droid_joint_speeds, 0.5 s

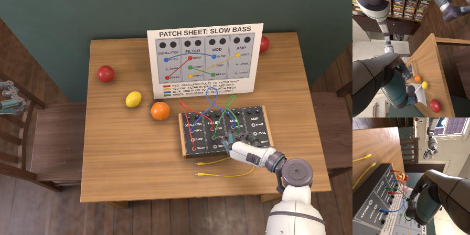R joints 2 83 24 91 153 -58 -146, 671 -574 189, 80 23 -56, -19 97 13, 0, tips 25 43 133, 27 67 136, 9 56 77. L joints 102 68 -68 118 126 -51 -113, 647 152 250, 58 -50 -64, 65 76 0, 12, tips 24 -35 133, 26 -81 135, 9 -55 93. Torso joints 369. Base. Camera 332 -433 1154, 34 7 -94, 19 -98 0

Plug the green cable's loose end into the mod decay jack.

[0.31, 0.13, -0.62, -0.14, 0.37, -0.01, -0.60, 1.00, 0.000, 0.000, 0.000, 0.000, 0.001, 0.000, 0.000, 0.000, 0.002, 0.00, 0.00, 0.00, 0.00, 0.00, 0.00, 0.00, 0.90, 0.000, 0.000, 0.000, 0.000, 0.000, 0.000, 0.000, 0.000, 0.000, -0.001, 0.000, 0.000, 0.000]
